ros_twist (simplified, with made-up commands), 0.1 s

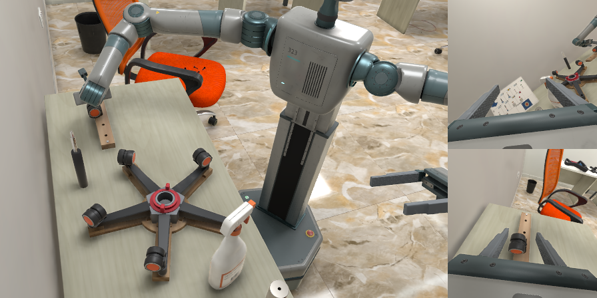R 452 -725 123, -47 -63 -61, -83 55 8, 75. L 562 404 466, 68 -73 -7, -69 -60 -41, 128. Base. Camera 1264 358 1092, -64 -35 -68, -56 82 9

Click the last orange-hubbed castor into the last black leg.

right_twist: {linear: {x: -0.007, y: -0.003, z: -0.007}, angular: {x: 0.00, y: 0.00, z: 0.00}}
right_gripper: {position: 0.075}
left_twist: {linear: {x: 0.000, y: 0.000, z: 0.000}, angular: {x: 0.00, y: 0.00, z: 0.00}}
left_gripper: {position: 0.128}
cmd_vel: {linear: {x: 0.000, y: 0.000}, angular: {z: 0.00}}
